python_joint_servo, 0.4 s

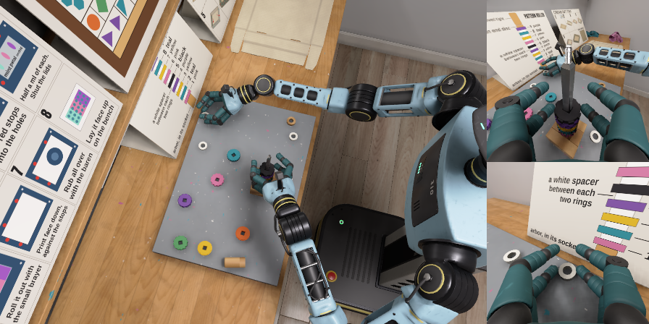R joints 41 7 -5 44 68 -35 23, 747 -181 48, 80 47 -37, 50 -86 0, 22, tips 19 -19 131, 19 19 131, -19 20 131, -19 -23 132. L joints 31 42 -45 120 59 -39 85, 497 0 187, 48 -79 -37, -85 -52 0, 55, tips 19 36 131, 19 -35 131, -19 -28 130, -19 28 130. Torso joints 685. Base. Camera 463 433 1264, 9 -37 -93, -97 -26 1
right.servo_j([0.715, 0.130, -0.081, 0.764, 1.189, -0.616, 0.398])
right.gripper.move(0.022)
right.move_thumb(0.019, -0.019, 0.131)
right.move_index(0.019, 0.019, 0.131)
right.move_middle(-0.019, 0.020, 0.131)
right.move_ring(-0.019, -0.023, 0.132)
left.servo_j([0.546, 0.728, -0.778, 2.088, 1.024, -0.680, 1.478])
left.gripper.move(0.055)
left.move_thumb(0.019, 0.036, 0.131)
left.move_index(0.019, -0.035, 0.131)
left.move_middle(-0.019, -0.028, 0.130)
left.move_ring(-0.019, 0.028, 0.130)
torso.move(0.685)
base.move(0.000, 0.000, 0.000)

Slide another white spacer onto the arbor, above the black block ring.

right.servo_j([0.714, 0.131, -0.084, 0.768, 1.182, -0.616, 0.404])
right.gripper.move(0.020)
right.move_thumb(0.019, -0.018, 0.131)
right.move_index(0.019, 0.018, 0.131)
right.move_middle(-0.019, 0.018, 0.131)
right.move_ring(-0.019, -0.017, 0.130)
left.servo_j([0.454, 0.988, -0.668, 2.268, 1.126, -0.610, 1.526])
left.gripper.move(0.056)
left.move_index(0.019, -0.036, 0.131)
left.move_middle(-0.019, -0.032, 0.131)
left.move_ring(-0.019, 0.033, 0.130)
